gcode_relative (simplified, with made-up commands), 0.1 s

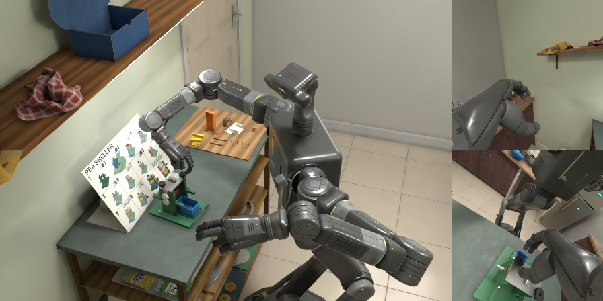R 381 -252 192, 0 0 -100, -82 57 0, 38, tips 15 21 125, 24 74 126, 6 73 125, -10 40 66, -21 39 59. L 334 420 508, 61 -45 -65, -80 -35 -50, 61, tips 15 -8 124, 24 -85 125, 6 -85 125, -10 -40 66, -21 -39 59. Base. Camera 406 1268 1382, -11 -80 -59, -99 16 -3

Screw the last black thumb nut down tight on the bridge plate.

T1 G91 G1 X-0.4 Y0.6 Z-7.4 A0.0 B0.0 C0.0 S36.0
T1 M100 (thumb) -0.1 1.1 0.0
T1 M100 (index) -0.4 -2.1 0.0
T2 G91 G1 X0.0 Y0.0 Z0.0 A0.0 B0.0 C0.0 S61.6
